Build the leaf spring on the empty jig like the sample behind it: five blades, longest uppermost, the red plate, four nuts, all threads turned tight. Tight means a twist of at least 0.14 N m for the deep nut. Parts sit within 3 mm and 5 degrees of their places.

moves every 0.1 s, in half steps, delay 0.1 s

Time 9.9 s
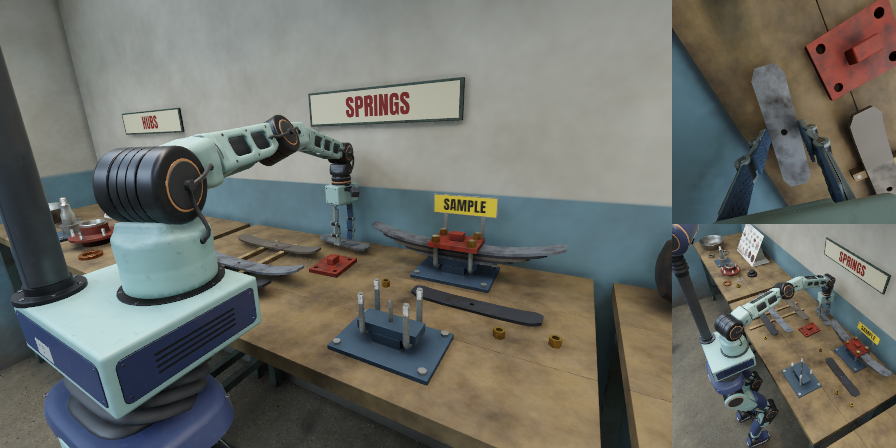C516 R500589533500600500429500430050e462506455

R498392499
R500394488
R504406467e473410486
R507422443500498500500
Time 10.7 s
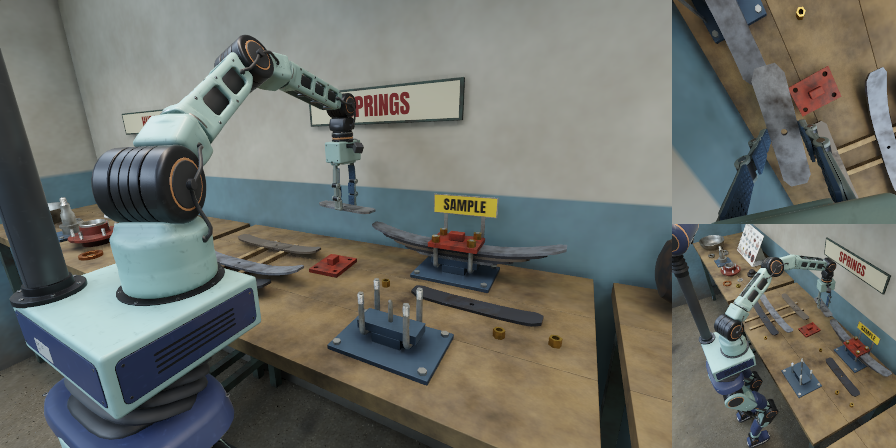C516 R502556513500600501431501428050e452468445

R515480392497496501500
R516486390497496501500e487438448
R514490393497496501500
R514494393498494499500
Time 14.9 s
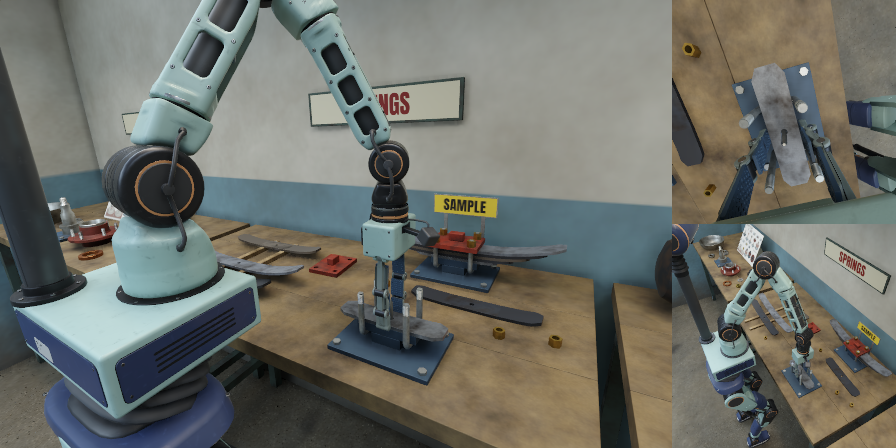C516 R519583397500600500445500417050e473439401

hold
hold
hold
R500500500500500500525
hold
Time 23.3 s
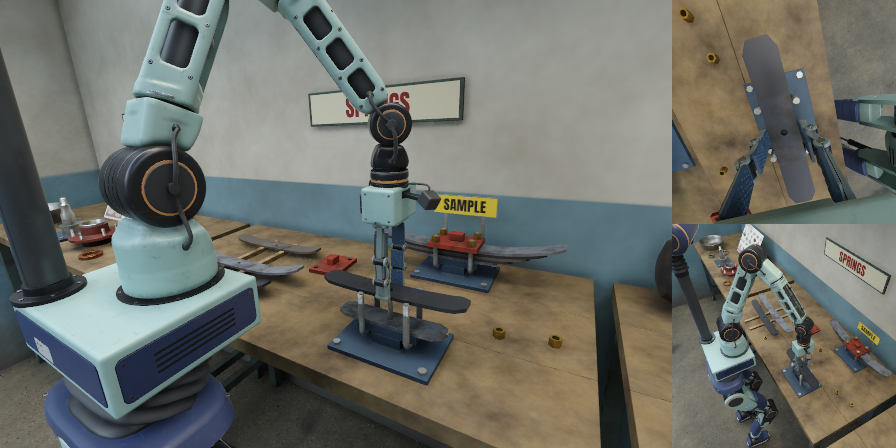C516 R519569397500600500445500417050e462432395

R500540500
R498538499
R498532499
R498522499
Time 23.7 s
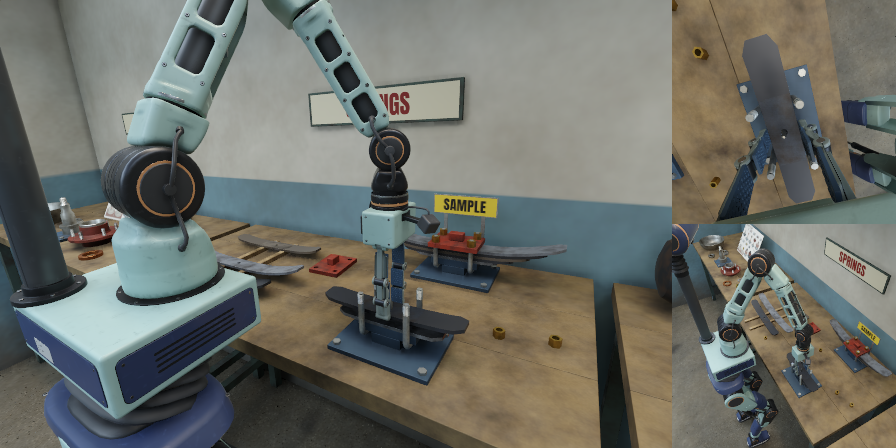C516 R519578397500600500445500417050e469436399

R500510500
hold
hold
hold
R500500500500500500525
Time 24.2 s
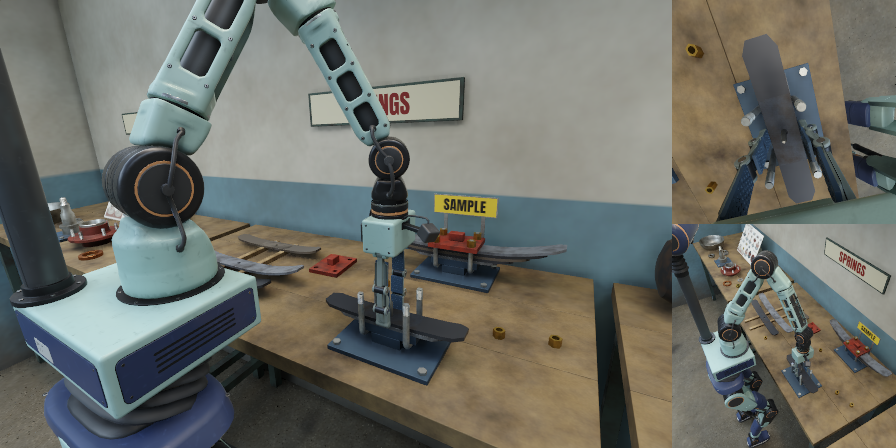C516 R519582397500600500445500417050e472438399

R500498500e498502508
hold
hold
hold
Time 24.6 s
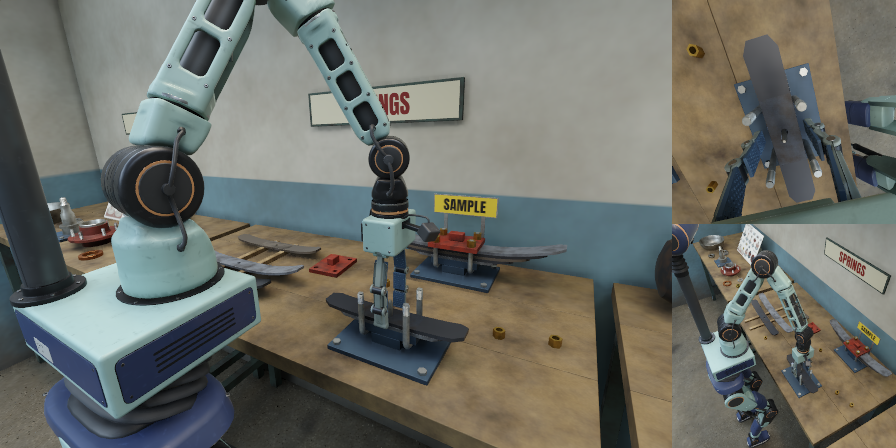C516 R519581397500600500445500417075e472438400

hold
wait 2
R500492500
R500482500
R500464500
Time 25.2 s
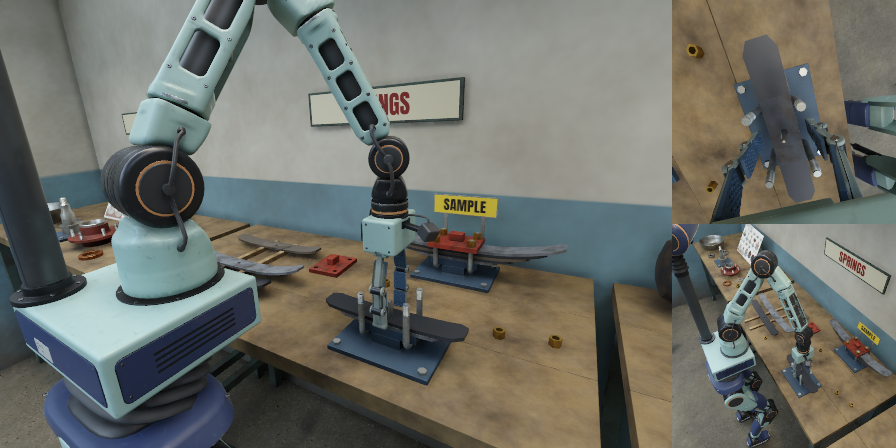C516 R519581397500600500445500417075e471438400

R500440500
R494430510
R483436527
R471450550
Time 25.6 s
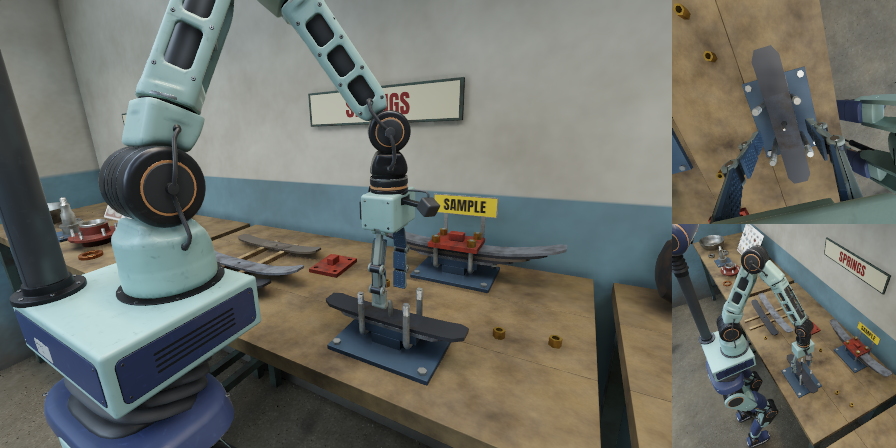C516 R519569397500600500445501417075e462432396

R458464575
R451478587
R450488593
R448494592
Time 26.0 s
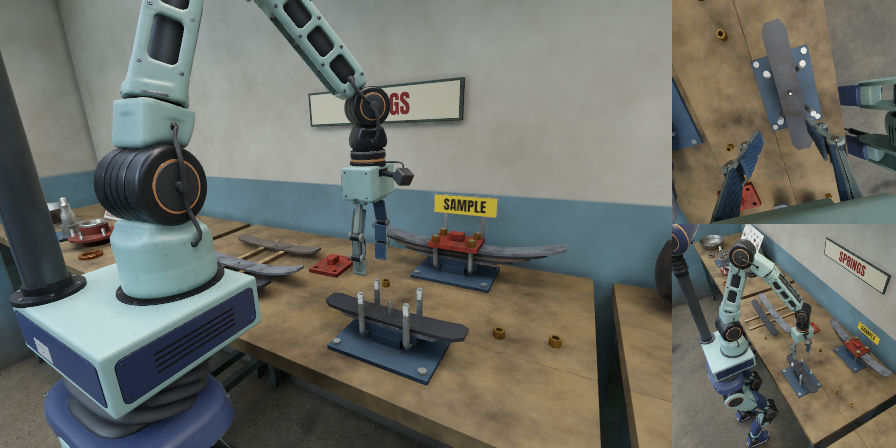C516 R510561412500600500445500417075e451428394

R448500592e473504528
R447504594
R447506594
R450506593
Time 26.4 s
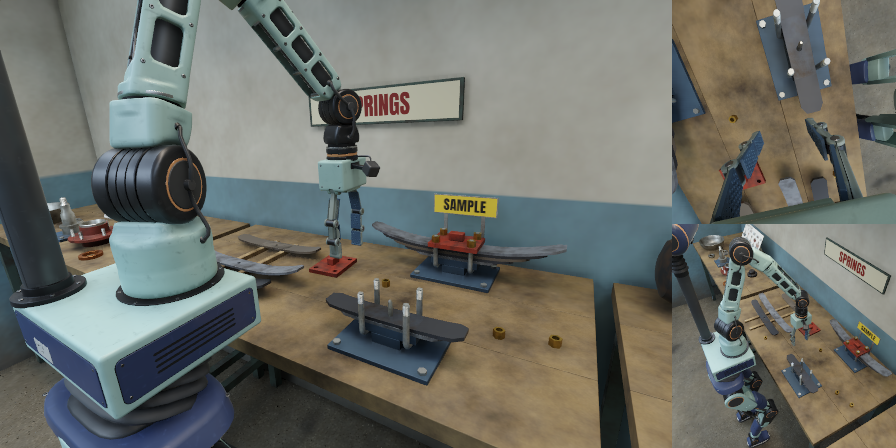C516 R499560433500600500445500417075e446429399

R447510594
R447512594
R448512592
R450514593
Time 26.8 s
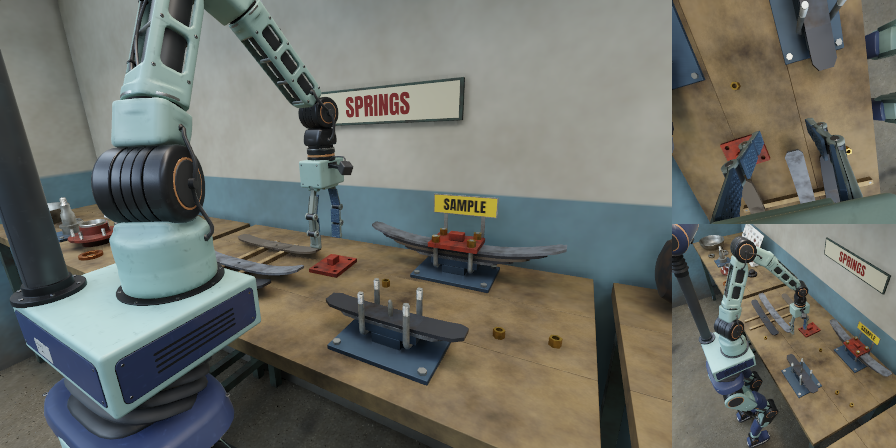C516 R487562454500600500445500417075e442433409

R451516592e475530553
R448516592500498500500
R448516592
R449518591
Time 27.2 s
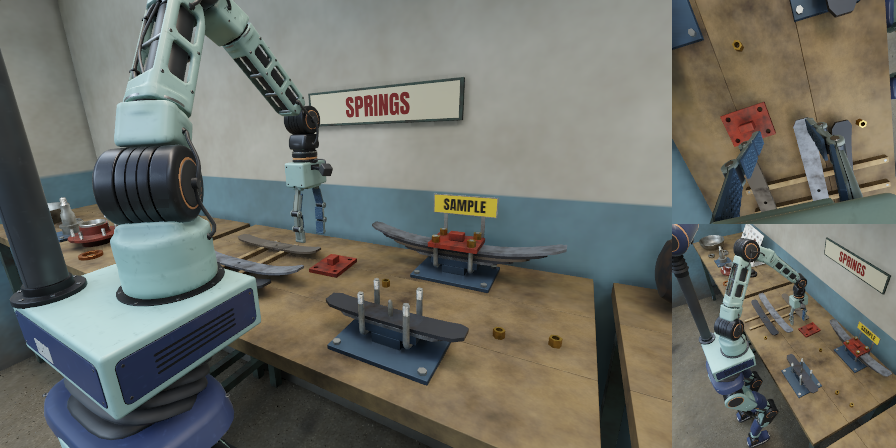C516 R476566474500600499445499416075e436439420

R451520592
R449520591
R449520591e476548551
R448522592e476554551
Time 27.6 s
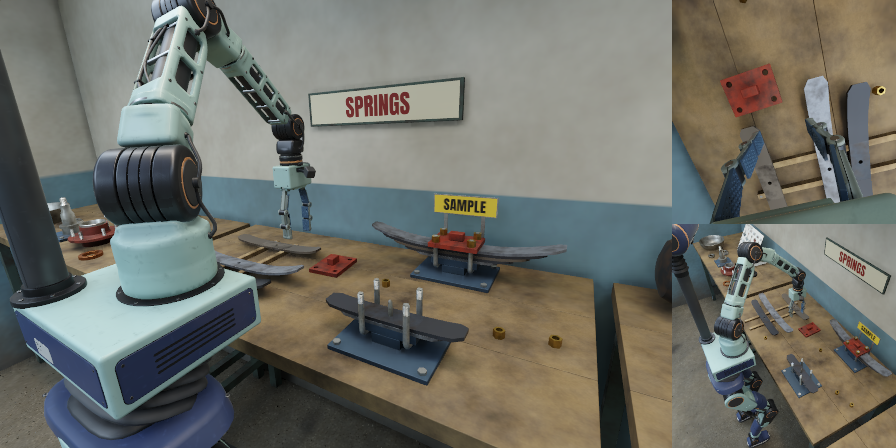C516 R465570494500600499445499416075e432448432

R450524593e480558549
R451524592e483562546
R450524589e486568545
R451526587e490574543
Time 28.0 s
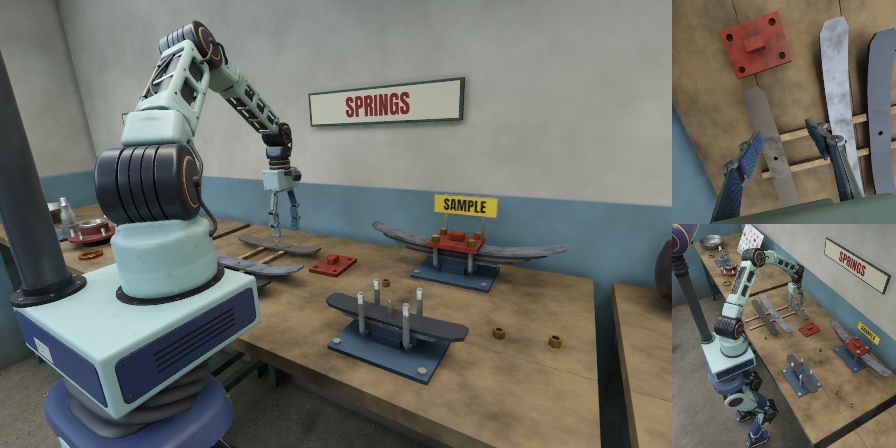C516 R453575515500600499445499416075e427462443

R458526580e495574539
R467522565e497566531
R478518543
R489510522
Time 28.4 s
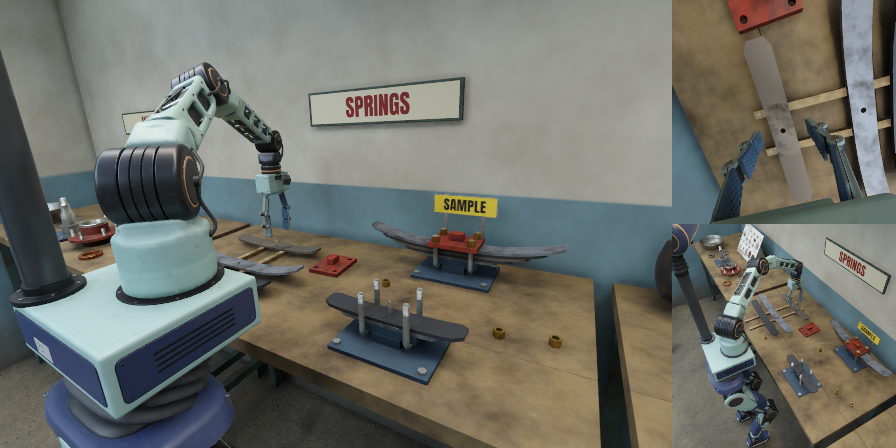C516 R444580532500600499445499416075e426479453

hold
hold
hold
R500500500
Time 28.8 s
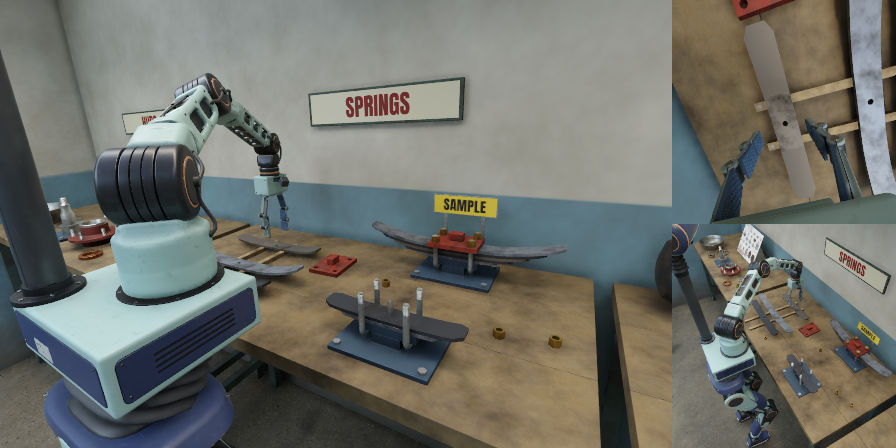C516 R442581535500600500445500416075e426482454

hold
hold
R498510499500498500488
R498522496
R498536496
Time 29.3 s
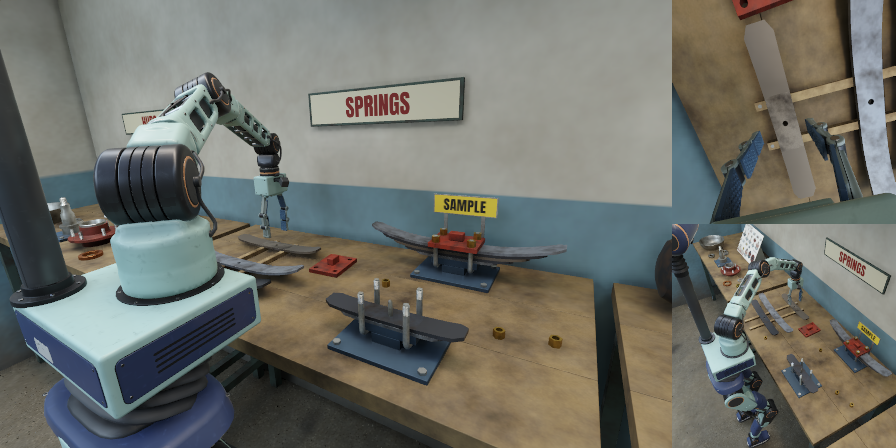C516 R442582535500600500446500416074e426482454

R498542499
R500538500
R502528501
R502514501
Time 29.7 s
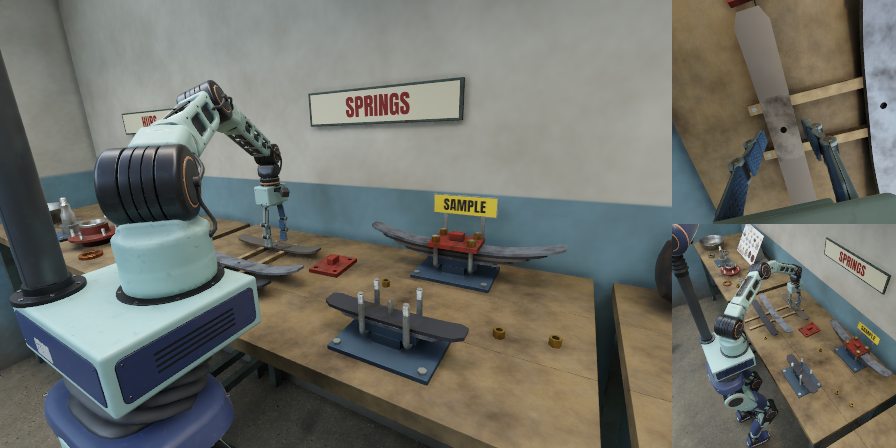C516 R442590534500600499446500416063e426486455

hold
hold
hold
R500498500500500500460
R500500500500500500460
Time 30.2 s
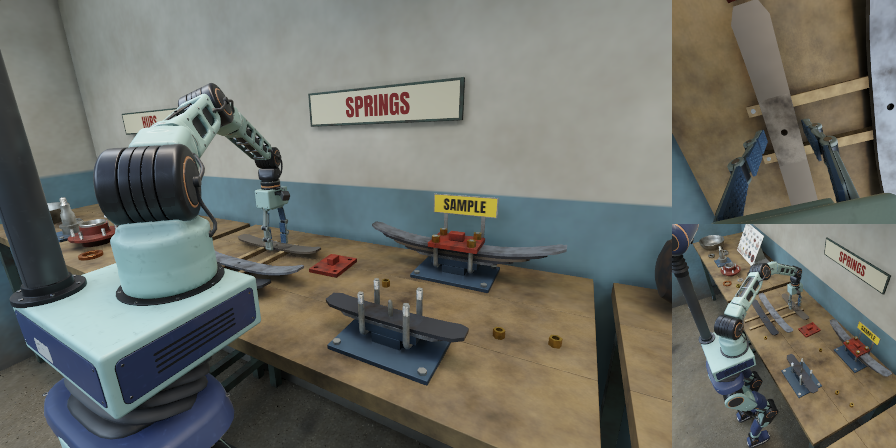C516 R442592534500600500446500416063e426487456

R500500500500500500460
R500500500500500500460
R500500500500500500490
R500500500500500500490
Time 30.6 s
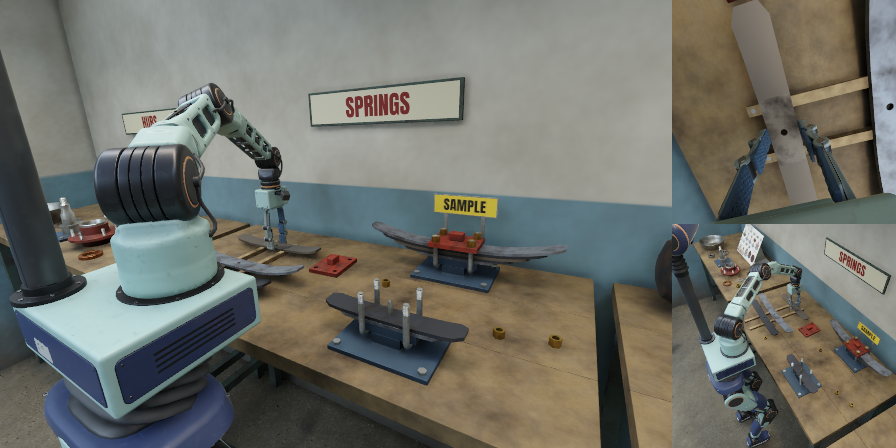C516 R442592534500600500446500416050e426487456

R500494500500500500490
R501484498
R508464486
R519440469
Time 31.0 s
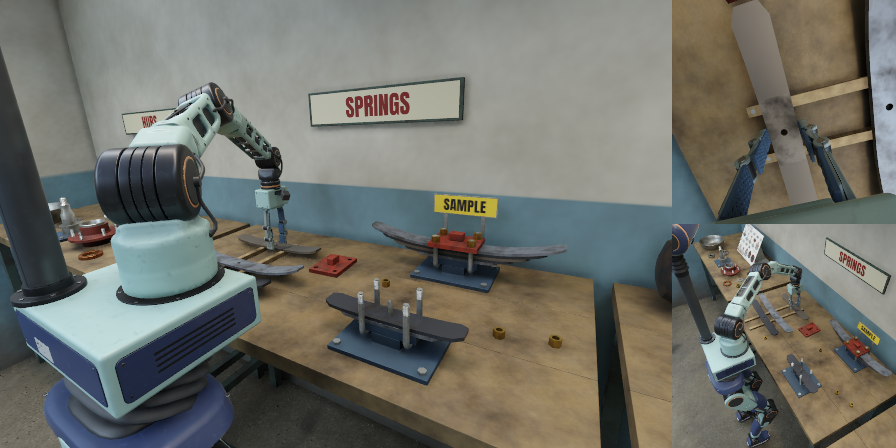C516 R442592534500600499446499416050e426486455

R531426446
R542434427
R548448414e504414451
R549460413e507428455
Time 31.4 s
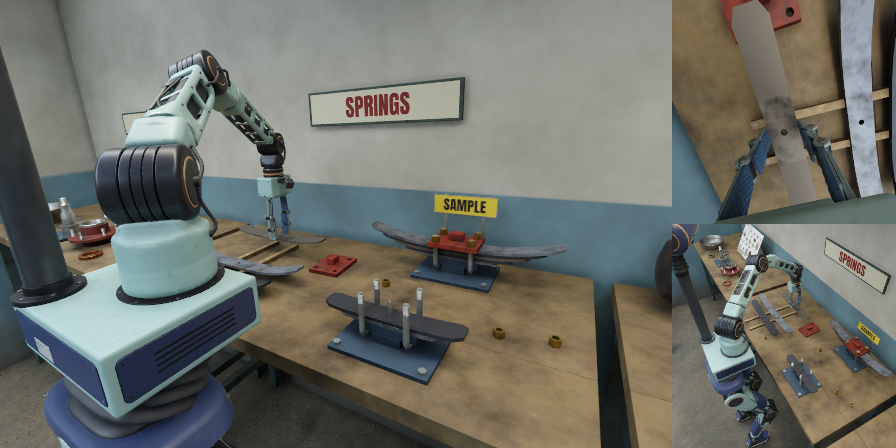C516 R448580523500600501446501416050e427469448

R550464411e512434453
R551468409
R551470409
R551472409
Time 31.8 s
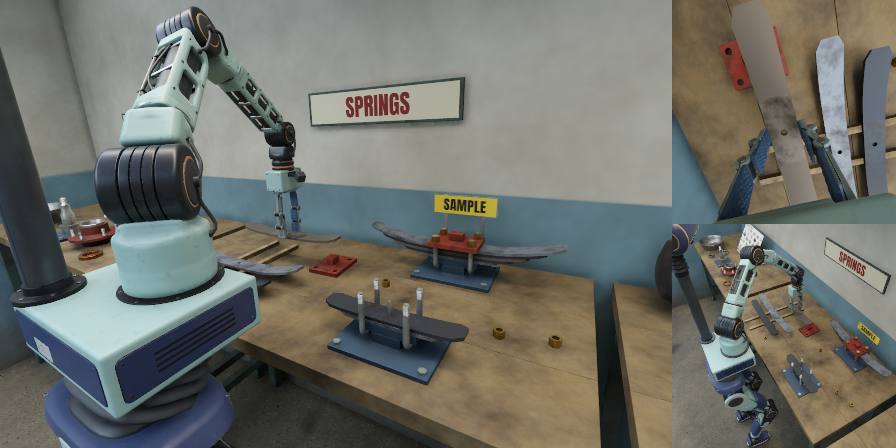C516 R459573503500600501446500416050e430453437

R552474408
R551478409500502500500
R549478408e518464452
R550478407
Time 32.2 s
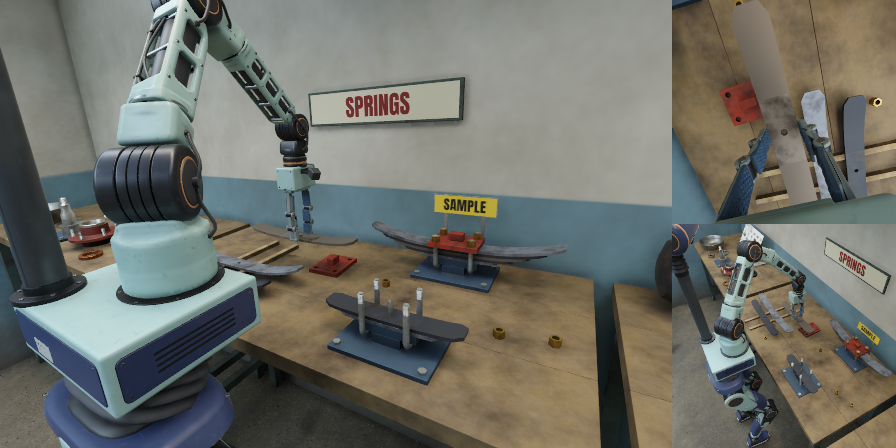C516 R471569484500600501446501416050e435443425

R551480409
R553482406
R552484408
R552484408
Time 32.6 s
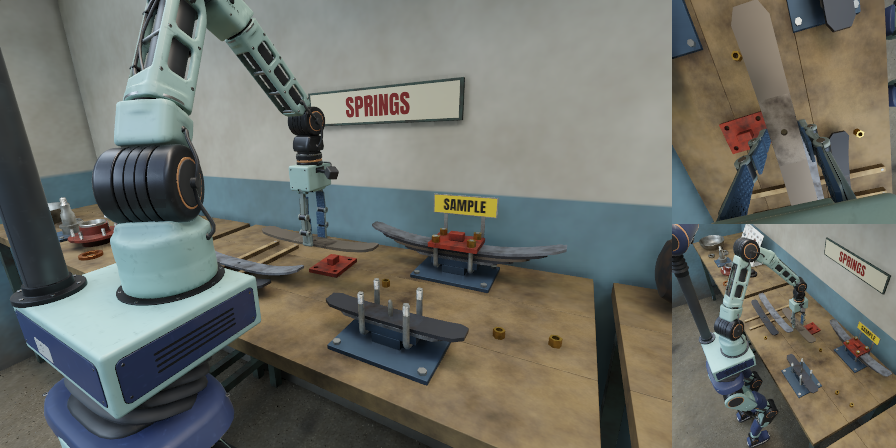C516 R482566463500600501446501416050e440435414

R551486409
R551486409
R551488409
R551488409e515492472
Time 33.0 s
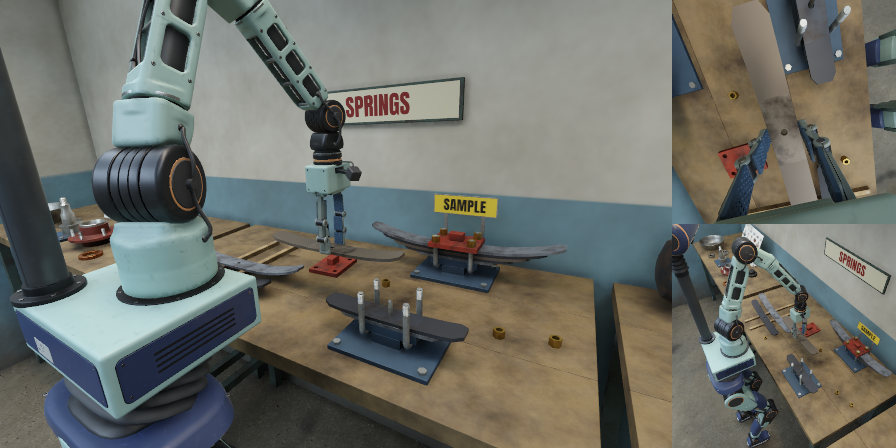C516 R492564445500600501446501416050e446431404

R551490409e515494476
R551490409498502499500e518496474
R552492408
R552492408
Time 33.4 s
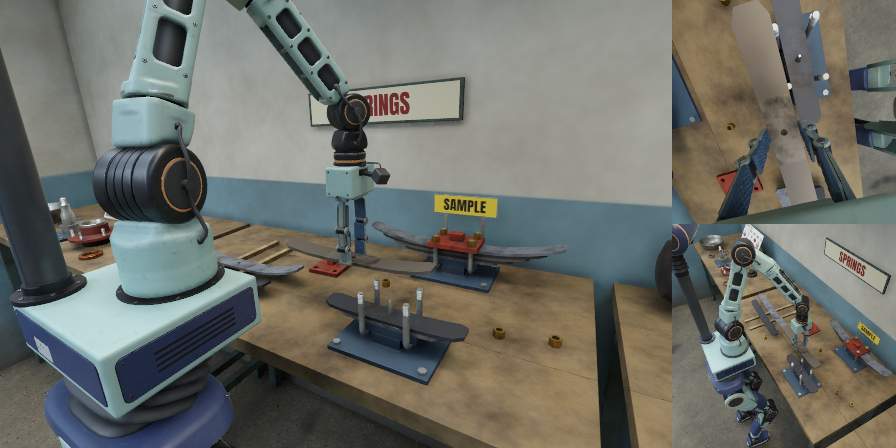C516 R505563422500600501446500416050e450429398

R550496411
R545500419
R536502438
R523504458
